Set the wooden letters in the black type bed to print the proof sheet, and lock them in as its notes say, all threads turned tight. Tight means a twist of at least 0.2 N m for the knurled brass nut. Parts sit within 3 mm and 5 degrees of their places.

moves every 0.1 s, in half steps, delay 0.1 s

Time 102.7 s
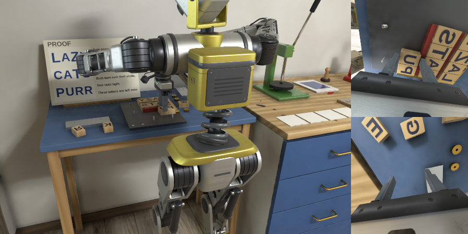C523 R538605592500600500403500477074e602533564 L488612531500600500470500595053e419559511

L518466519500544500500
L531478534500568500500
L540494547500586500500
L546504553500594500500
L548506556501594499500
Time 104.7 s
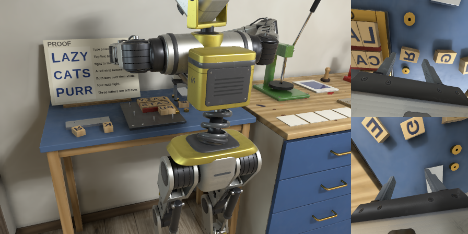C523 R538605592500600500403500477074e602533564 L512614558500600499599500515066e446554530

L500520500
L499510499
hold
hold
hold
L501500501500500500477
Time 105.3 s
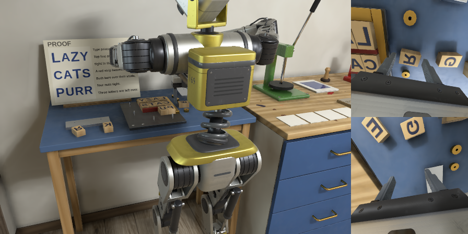C523 R538605592500600500403500477074e602533564 L512616558500600500599500515066e446556529

hold
L500500500
hold
L500494500
L500482500
L497464497500494500490
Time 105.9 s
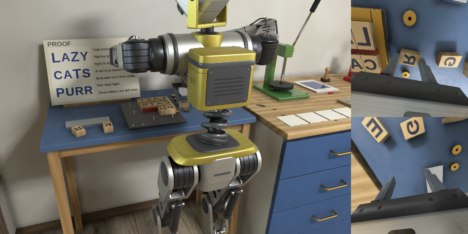C523 R538605592500600500403500477074e602533564 L512615558500600500599500515049e446555529

L492446491500482500500
L478444479500460500500
L461458463500432500500
L444476448500412500500e438492470
L432492437499402501500e428498460
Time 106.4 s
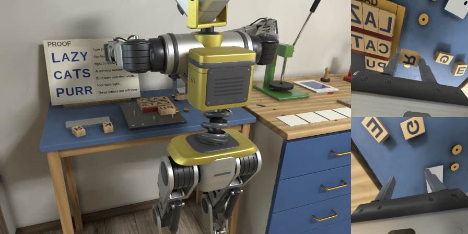C523 R538605592500600500403500477074e602533564 L506604552500600500586499551049e436551526

L427500432497398500500e423506448
L427506429497398500500e425512441
L428508430497398500500e427512434
L434508436499400501500e434512433
L447506448500412500500e449506441
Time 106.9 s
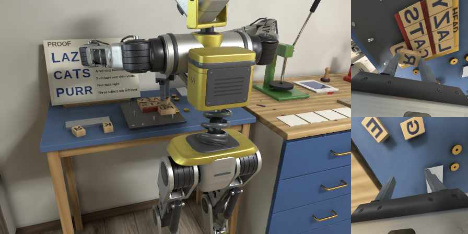C523 R538605592500600500403500477074e602533564 L487604534501600500510500599049e416553510

L465504464500436500500
L480502481497462500500
hold
hold
L501502501500500500500
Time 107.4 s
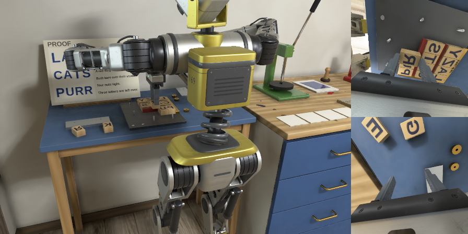C523 R538605592500600500403500477074e602533564 L480605528501600500469500595049e412554503

hold
L500500500
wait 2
L500504500
L500512500
L500524500
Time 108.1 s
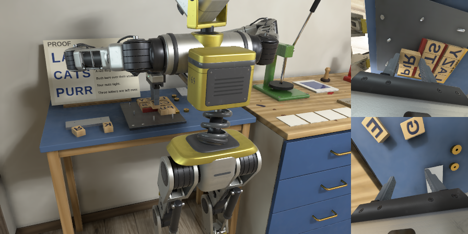C523 R538605592500600500403500477074e602532564 L480605528501600500469500595049e412554503

L500534500
L500536500
L501526501
L501514504
hold
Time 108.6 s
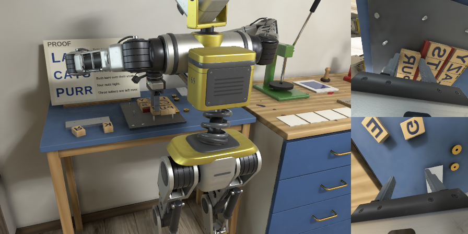C523 R538605592500600500403500477074e602532564 L480613528501600500469500595049e412558503

L501502501
L501500501
hold
hold
R488502508 L501500501500500500510
R474504519 L501500501500498500504
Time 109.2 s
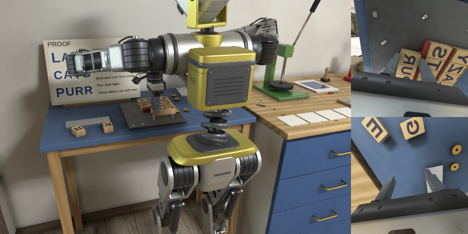C523 R537605592500600500403500477074e601533565 L480613528500600500469500595049e412558503

R449510533 L500500500
R430514545 L497498500501500499500
R418516550 L499490499
R420514549 L497478500500496500500
R439510537 L484468501499474501500
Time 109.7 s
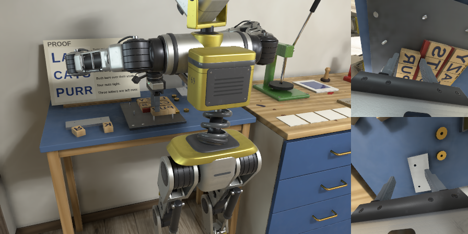C523 R519608604500600499403500477074e580537569 L480611528501600500468500595053e412557503

R462506524 L467466503500450500500
R482502513 L445478496500424500500
L424492488500404500500
L415502478500394500500
L411502471500394500500
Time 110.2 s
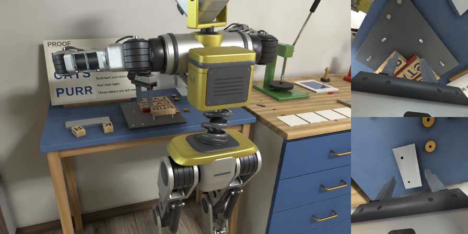C523 R514609607500600499403500477074e573539569 L464606526501600501413500549053e403554487

L412504464499394501500e466478395
L414504459499394501500e474474391
L417504457500394500500e485470392
Re497492500 L417504454500394500500
L419504450500394500500
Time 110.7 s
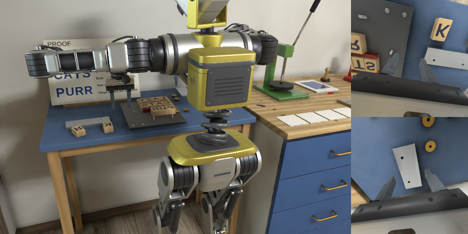C523 R514609607500600500403500477074e573538569 L441607515500600501411500454053e397547458

L422504447500394500500
L425504444500394500500
L425504441499394499500
L426504437499394499500
L432504435499396501500
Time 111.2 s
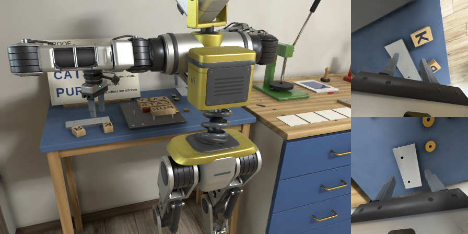C523 R514609607500600500403500477074e573538569 L420608500501600500490500401053e403537431

L442504437499396501500e537474428
L452504438500400500500e540480437
L468502453500422500500
L483500470500448500500
L492500485500474500500
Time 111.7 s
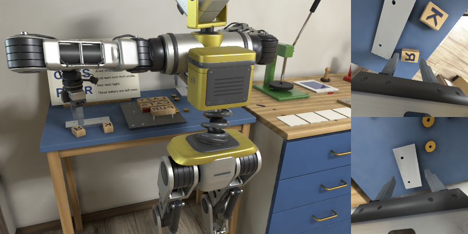C523 R514609607500600500403500477074e573538569 L410609486500600500563500422053e412532417

hold
hold
hold
L501506501500500500513
L501512501
L499524501
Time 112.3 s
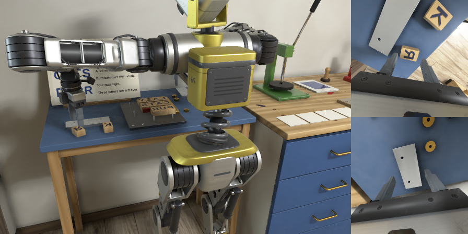C523 R514609607500600500403500477074e573538569 L409610485500600500566500425066e412532417

L499532501
L501528501
L500518500
L500510500
hold
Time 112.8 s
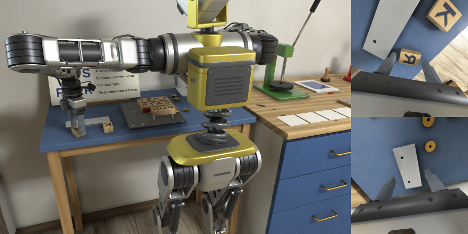C523 R514609607500600500403500477074e573538569 L409616485500600500566500424066e410532419

hold
hold
L500498500500500500477
hold
L500500500
hold
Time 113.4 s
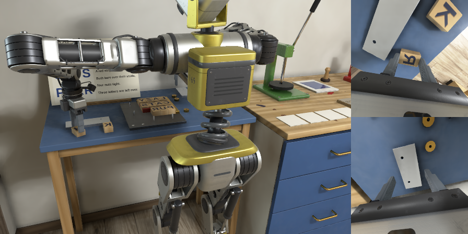C523 R514609607500600500403500477074e573538569 L409616485500600500566500424049e410532419

L500494500
L500482500
L501464504500506500490
L502446509499518501500
L512444522500542500500
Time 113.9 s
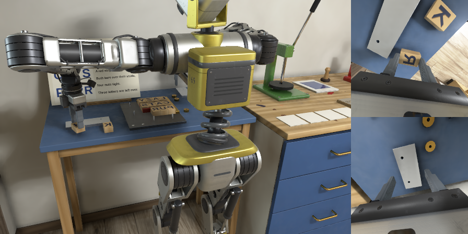C523 R514609607500600500403500477074e573538569 L409609486500600500561500421049e411532418

L525458539500574500500e482518522
L537476555500598500500e467528547
L548490564500608500500
R500500500 L559500565500610500500
L565504562500610500500
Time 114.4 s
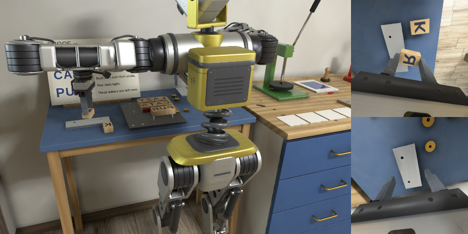C523 R514609607500600500403500477074e573538569 L420603501500600500479500402049e403538431

L568502560500610500500
L573502556500610500500
L574504551500610500500
L576504550500612500500
L577502546500612500500e498526605
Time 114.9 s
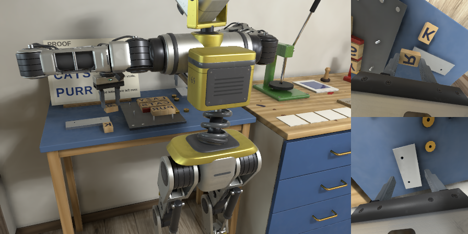C523 R514609607500600500403500477074e573538569 L440604515500600500405500468049e397548457

L579502542500610500500
L580502538500610500500
L583504532499610499500
L582504525500610500500
L579502515501610499500
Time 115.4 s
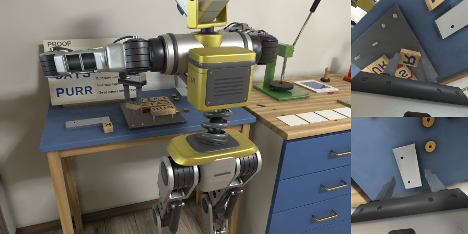C523 R514609607500600500403500477074e573538569 L462605525499600500424500565049e402554485

L564502504501594499500e527504562
L543500499500568500500
L521500497500540500500
L509500498500518500500
hold
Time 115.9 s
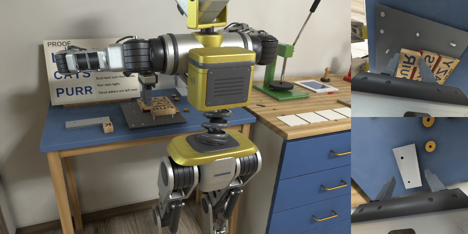C523 R514609607500600500403500477074e573538569 L472605525499600500469500595049e407554495

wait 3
L500502500
L500508500
L500518500
L500530500
L500536500
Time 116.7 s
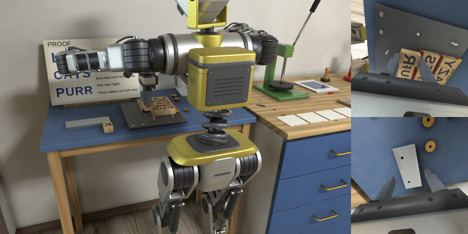C523 R514609607500600500403500477074e573538569 L472608525499600500469500595049e407556495

L501530501
L500520503
L501510504
L503502503
L503500503
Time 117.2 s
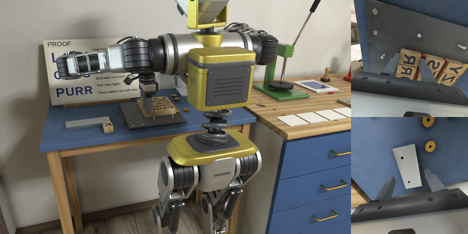C523 R514609607500600500403500477074e573538569 L472613526499600500469500595049e407559494

hold
hold
R500502500 L501500501500500500510
R500504500 L501500501500500500504
R501516501
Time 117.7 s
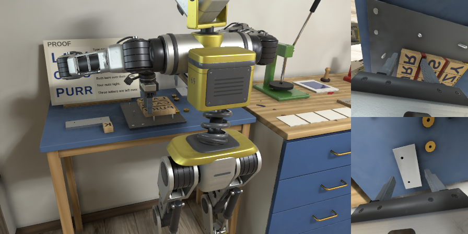C523 R514609607500600500403500477074e573538569 L472613525499600500469500595053e407559495

R500528503 L499500501
R500538500 L499490499
R500540500 L499480499
R500532500 L500478500
R499520501 L501484501
